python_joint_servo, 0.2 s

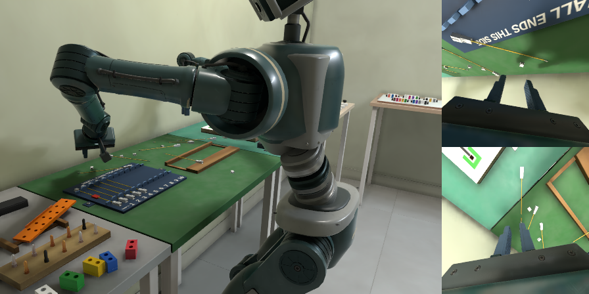R joints 76 41 -62 61 -108 101 137, 580 -361 117, 0 1 -100, -84 54 0, 19. L joints 100 31 -128 89 62 -17 -131, 613 96 57, 57 -43 -70, 60 80 -1, 40. Torso joints 349. Base. Camera -275 868 446, 46 -83 -30, -87 -50 4
right.servo_j([1.332, 0.722, -1.087, 1.058, -1.883, 1.758, 2.399])
right.gripper.move(0.019)
left.servo_j([1.741, 0.543, -2.228, 1.552, 1.081, -0.300, -2.294])
left.gripper.move(0.040)
torso.move(0.349)
base.move(0.000, 0.000, 0.000)

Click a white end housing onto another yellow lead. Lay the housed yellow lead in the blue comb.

pass
